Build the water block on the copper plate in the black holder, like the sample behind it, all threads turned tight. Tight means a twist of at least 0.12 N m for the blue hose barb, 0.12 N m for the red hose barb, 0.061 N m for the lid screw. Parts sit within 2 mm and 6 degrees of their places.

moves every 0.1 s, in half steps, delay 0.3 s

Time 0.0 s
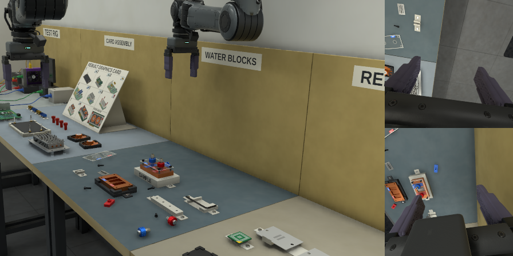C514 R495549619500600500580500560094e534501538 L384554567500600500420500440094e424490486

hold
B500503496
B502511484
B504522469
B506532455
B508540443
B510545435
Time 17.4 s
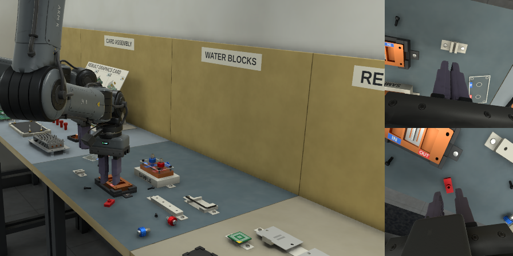C514 R451610526500600500597500474024e434533439 L416602586500600500440500580005e336531550

R502500501 L471494530
L484498515
hold
hold
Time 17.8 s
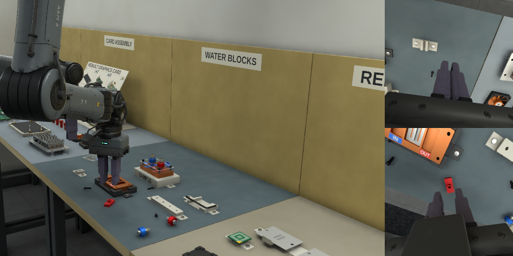C514 R451609526500600500597500474024e433533439 L406600596500600500440500580005e336530541

hold
R500520497500498500500 L519502503500514500519
R498540493 L541504504500528500500
R500546494 L563506507500540500500
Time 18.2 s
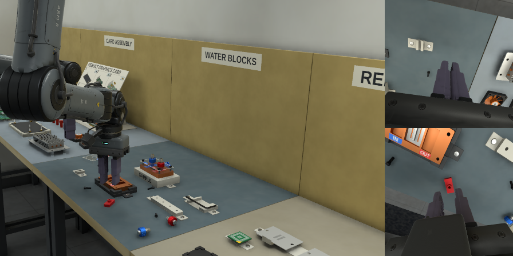C514 R451609526500600500597500474024e433533439 L405600597500600500440500580005e336529541

R498542496 L573510508500548500500
R500534497 L574510507500550500500
R501526498500498500476 L567508506500546500500
R500514500 L550504504500534500500
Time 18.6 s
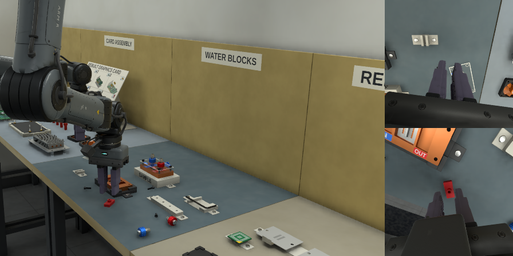C514 R450619525500600500597500475024e434534441 L417601598500600500465500594024e342533549

L531502504500522500500
L514502502
hold
L501500498498500499500
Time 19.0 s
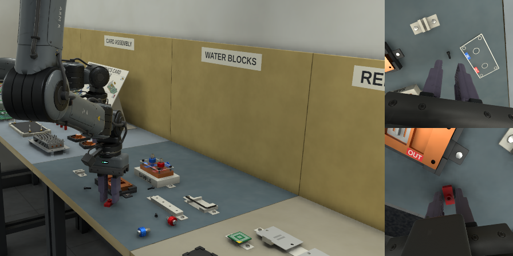C514 R450622525500600500597500476011e434534442 L428602599499600500491500600024e350536556

hold
hold
hold
R500478500502506501500 L517502502500512500500
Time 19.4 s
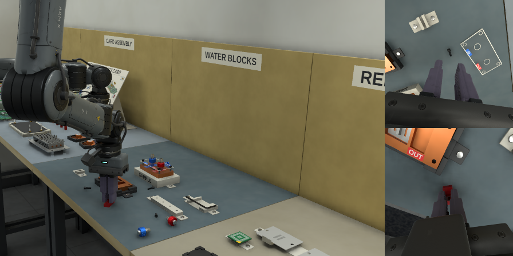C514 R450622525500600500597500476010e434534442 L429602599500600500493500600024e351536555

R502456504504514501500 L537506503500526500500
R504444522510532504500 L561508506500540500500
R507444543514550505500 L577508509500552500500
R510460573516558509500 L591510511501562498500
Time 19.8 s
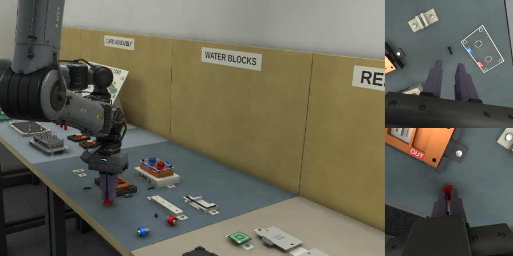C514 R450617525500600502596501471010e432534440 L433603599500600500502500600024e354537557

R513480591516558509500 L600512511501568498500
R510498586513552509500 L601510512500568500500
R508510563512540508500 L597510511500564500500
R505518531508526507500 L581510505500556500500
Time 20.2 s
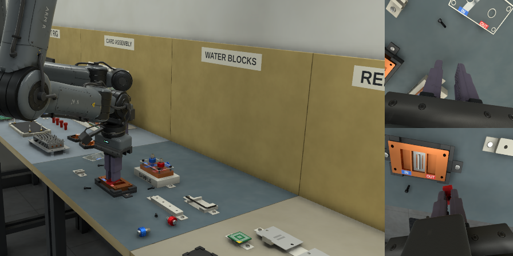C514 R452609539497599514576512436010e422534449 L452606601500600500546500589024e369537567

R501520508505514504500 L563508505500544500500
R499518502 L541504504498530499500
R500514500 L526502504498518499500
R500508500 L511502502500508500500
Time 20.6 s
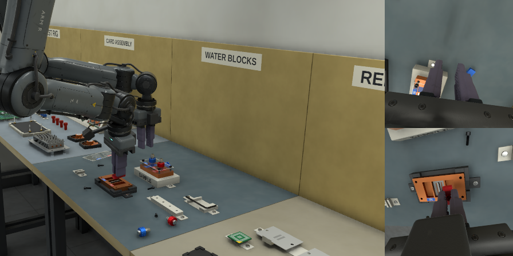C514 R453612548495598521559519422010e417535458 L470608603499600500578500562024e387533576

hold
hold
hold
hold
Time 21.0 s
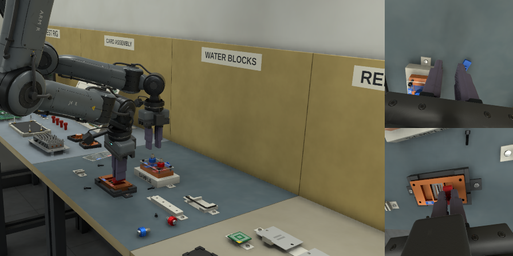C514 R453614548495598521559519422010e417535459 L474608604500600500583500555024e391532578

R502500501
R502502504
R500504503
R500506500
R500510500
R500508500498500499500
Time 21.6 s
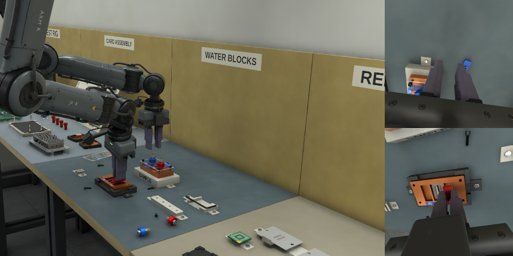C514 R453614549495598521559519422010e417535459 L473608604500600500583500555024e390532578

R500504497496500499500
R500504497490500499500
R499504502483500498500
R499504502477500496500
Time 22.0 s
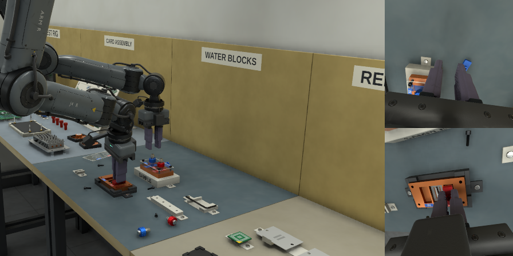C514 R453616548496598520559518422010e418535460 L473608604500600500583500555024e390532578

R499506502476500494500
R500508500480500496500
R500508500
R500508500
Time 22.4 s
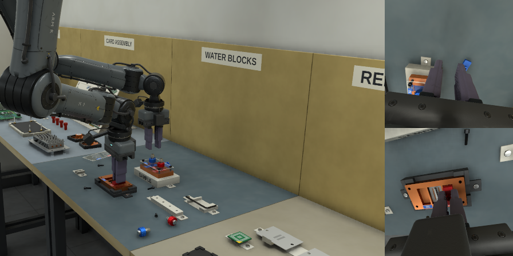C514 R453617549498600506560506420010e429537464 L473608604500600500583500555024e390532578

hold
hold
R500500500500500500510 L503478500500506500500
R500498500500500500507 L508458499500512500500
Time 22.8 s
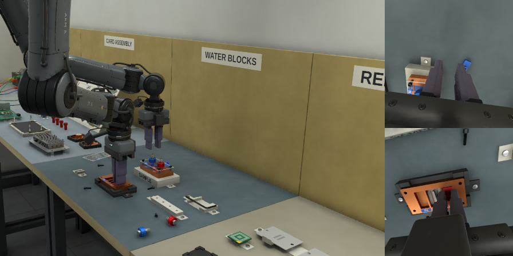C514 R453618549500600500560500420010e432537466 L473608604500600500583500555024e390532578

R500488500 L531454504500518500500
R501476498 L553468507500524500500
R510460482 L553506507500524500500
R520450459500500500483 L534544503500522500500
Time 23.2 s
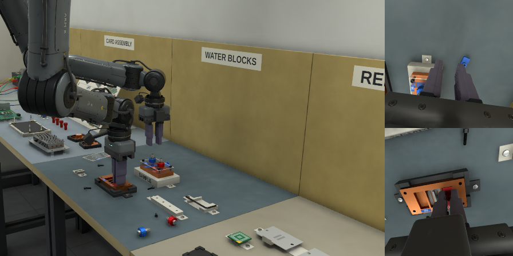C514 R453618549500600500560500420010e432537465 L475602604500600500587500550024e393531578

R532456427 L513552501500516500500e526484515
R545470404 L504538501500510500500
R550478395 L501520498
R551480396 L500506500
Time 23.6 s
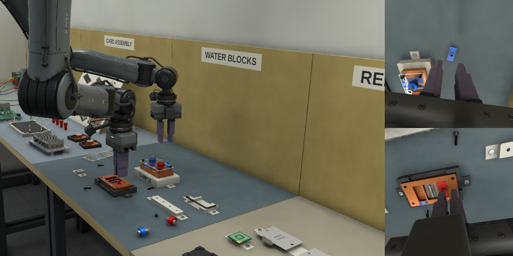C514 R456609543500600501560500420000e433537455 L484606605500600500594500534024e402526583

R546482405
R539484417
R530488441
R519494463
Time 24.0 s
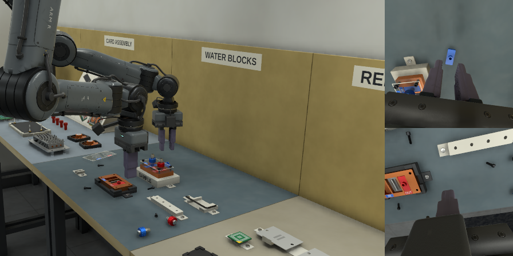C514 R467604520500600500560501420000e423533441 L485609605500600500595500532024e403525583

R509498484
hold
hold
hold
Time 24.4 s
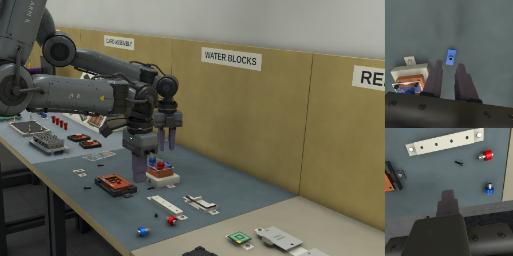C514 R473601509500600500560501420000e417531440 L485609605500600500595500532024e403525583

L503520500500502500500
L506540500
L507546498500502500500
L506542500
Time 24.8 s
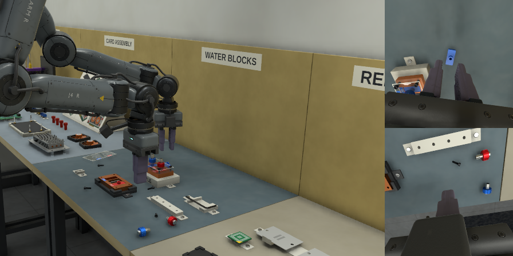C514 R473601509500600500560500420000e417531439 L485610605500600500595500532024e404525584

L503534500
L500526500
L500514500
hold
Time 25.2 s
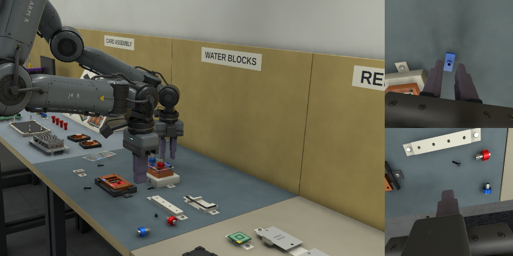C514 R473601509500600500560500420000e417531439 L486620605499600500595500530024e411520585

hold
L500500500500502500476
hold
hold
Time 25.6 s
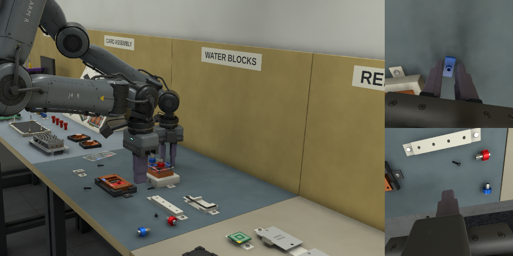C514 R473601509500600500560500420000e417531439 L486622605500600500595500530024e413519585

hold
hold
hold
hold
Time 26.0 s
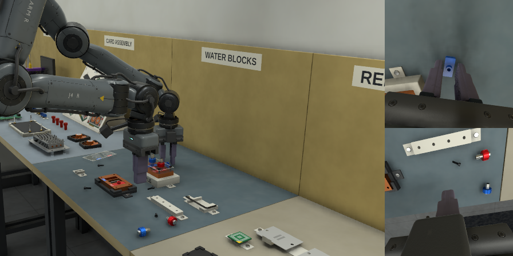C514 R473601509500600500560500420000e417531439 L486622605500600500596500530010e413519585

hold
L500478500498502499500
L500454500500508497500
L497432500498520496500
L495418496497530497500
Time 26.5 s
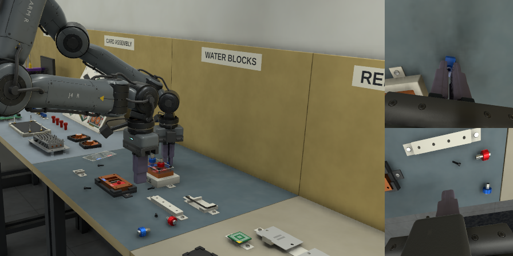C514 R473601509500600500560500420000e417531439 L486620605500600500596500529009e411520585

L482416478497542495500
L463426457497548492500
L441456437498548493500
L430484425500544494500e424538438
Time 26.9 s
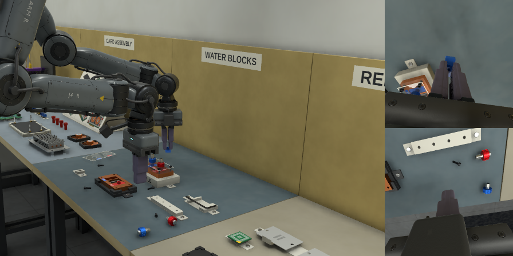C514 R473601509500600500560500420000e417531439 L485603603504600498600496507009e400527584

L427498417498542493500
L425502415498542493500
L427502417501540493500
L428502418501540493500
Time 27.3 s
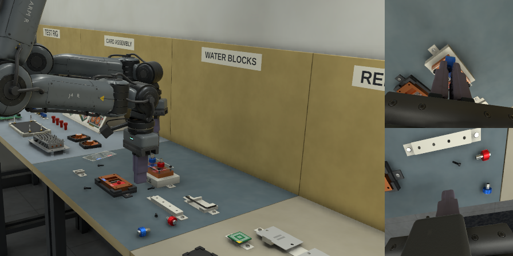C514 R473601509500600500560500420000e417531439 L471597588509599496596490474009e383535571

L428504418499540492500
L433510422501540490500
L445526438502540491500
L462542456501538493500e454488574
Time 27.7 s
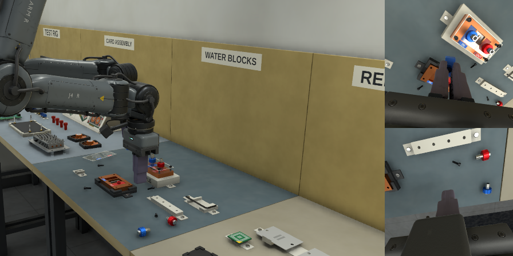C514 R473601509500600500560500420000e417531439 L455598570514599493583485446009e365538566

L481552476501530493500e478486571
L491556489501524493500
L496544499501516496500
L500528503
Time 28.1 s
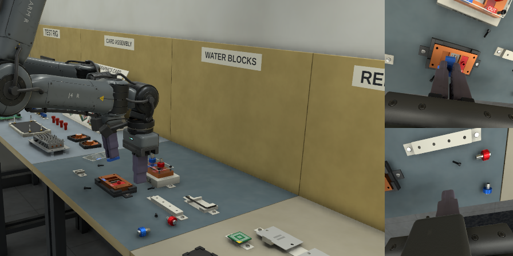C514 R473601509500600500560500420000e417531439 L446606559517598491564482426009e354535580

L502518501500502500500
L500514500
L499508502
hold
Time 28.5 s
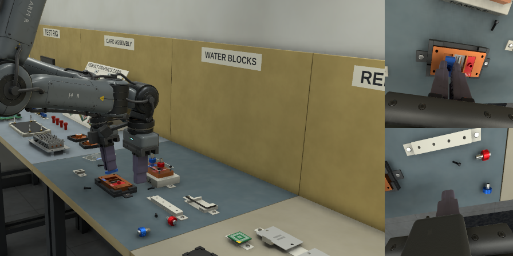C514 R473601509500600500560500420000e417531439 L445613559518598490558481421009e355534586

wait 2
L503500500
L504500501
L504502501
L503504500
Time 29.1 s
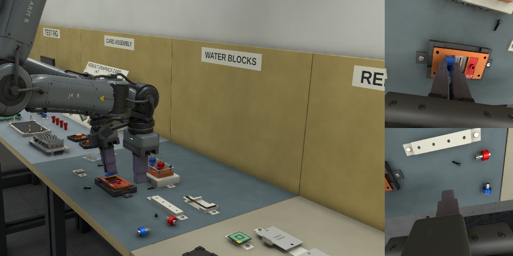C514 R473601509500600500560500420000e417531439 L445614559518598490558481421009e355534586

L501506498
L500508500
L499508502
L497506500502502501500
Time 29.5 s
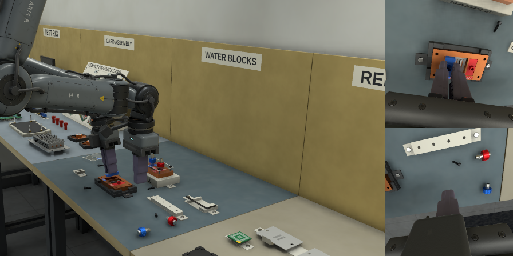C514 R473601509500600500560500420000e417531439 L446615559518598490558481421009e356534586

L497504500506500508500
L498504499510500516500
L501506498511500521500
L501510498511500521500
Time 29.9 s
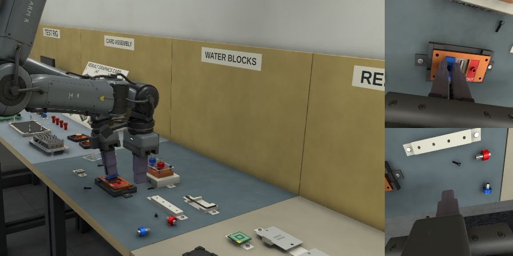C514 R473601509500600500560500420000e417531439 L446616559517598491558483420010e357534586

L498500499498500499500
hold
hold
hold
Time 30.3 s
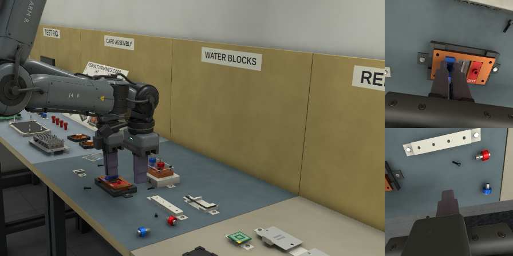C514 R473601509500600500560500420000e417531439 L446617559504600498559496420009e363536582

hold
hold
L500494503495500488500
L504488501487500475500
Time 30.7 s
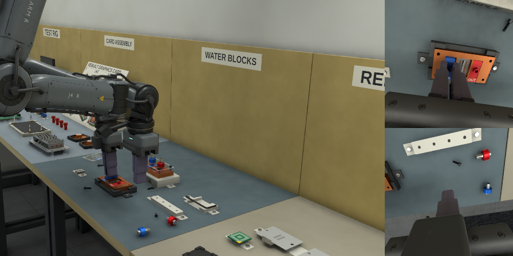C514 R473601508500600500560500420000e417531439 L446616559508600495559491420009e361535583

L502486501486500474500
L501488498487500478500
L503492497
L501498498498500496500
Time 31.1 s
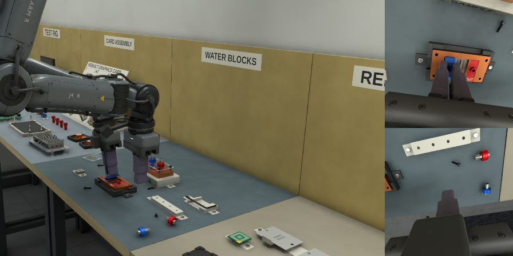C514 R473601509500600500560500420000e417531439 L446615559520598490557480421009e355533589

hold
hold
hold
hold
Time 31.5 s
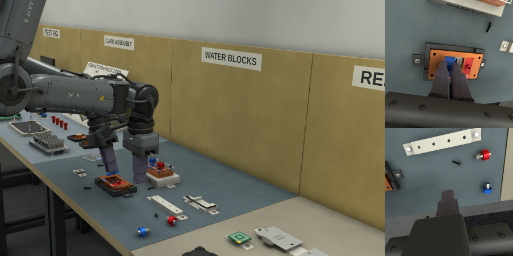C514 R473601509500600500560500420000e417531439 L446614559527595486555472421009e352532590

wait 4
L498502499
L497504497
L498506499
L500508500
